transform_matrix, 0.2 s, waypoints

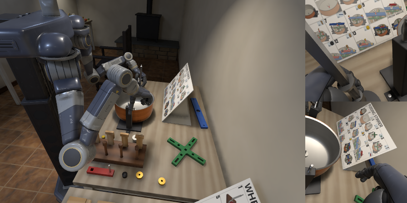R 357 -201 242, 0 0 -100, 82 57 0, 96, tips 16 -12 123, 23 104 125, 6 103 126, -9 40 66, -21 39 60. L 452 282 81, -10 -29 -95, -94 34 0, 14, tips 15 -32 124, 24 -60 125, 6 -60 125, -10 -43 56, -22 -42 50. Base. Camera 247 -786 696, 23 78 -57, 97 -24 7
right matrix: -0.574 0.819 0.003 0.357 0.819 0.574 0.004 -0.201 0.001 0.004 -1.000 0.242; gripper: 0.096; thumb: 0.016 -0.012 0.123; index: 0.023 0.104 0.125; middle: 0.006 0.103 0.126; ring: -0.009 0.040 0.066; little: -0.021 0.039 0.060
left matrix: -0.319 -0.942 -0.105 0.452 -0.896 0.336 -0.291 0.282 0.310 0.001 -0.951 0.081; gripper: 0.014; thumb: 0.015 -0.032 0.124; index: 0.024 -0.060 0.125; middle: 0.006 -0.060 0.125; ring: -0.010 -0.043 0.056; little: -0.022 -0.042 0.050
base: 0.000 0.000 0.000

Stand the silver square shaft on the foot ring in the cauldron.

right matrix: -0.574 0.819 0.003 0.357 0.819 0.574 0.004 -0.201 0.002 0.005 -1.000 0.243; thumb: 0.016 -0.012 0.124; index: 0.024 0.106 0.124; middle: 0.006 0.106 0.125; ring: -0.010 0.041 0.066
left matrix: -0.319 -0.942 -0.105 0.452 -0.896 0.336 -0.291 0.282 0.309 0.001 -0.951 0.082; gripper: 0.000; thumb: 0.017 -0.050 0.117; index: 0.022 -0.050 0.122; middle: 0.006 -0.051 0.121; ring: -0.011 -0.043 0.056
